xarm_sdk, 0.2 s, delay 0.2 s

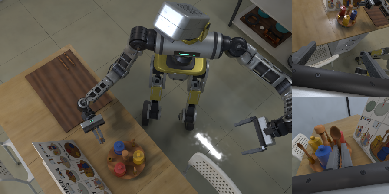R 471 -365 145, 80 58 -16, 58 -81 -1, 7. L 467 248 380, 16 -75 -65, -97 -24 3, 110. Base. Camera 864 -127 1511, -43 -3 -90, -10 99 2
right.set_servo_cartesian([471.2, -364.9, 145.2, -177.8, -81.0, 33.6])
right.set_gripper_position(51)
left.set_servo_cartesian([467.0, 248.2, 380.3, 176.9, -49.7, -73.5])
left.set_gripper_position(850)
base.move(0.0, 0.0, 0.0)

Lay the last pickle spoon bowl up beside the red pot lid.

right.set_servo_cartesian([536.2, -323.1, 139.2, -174.4, -84.9, 34.2])
right.set_gripper_position(0)
left.set_servo_cartesian([466.9, 248.5, 380.0, 176.9, -49.8, -73.5])
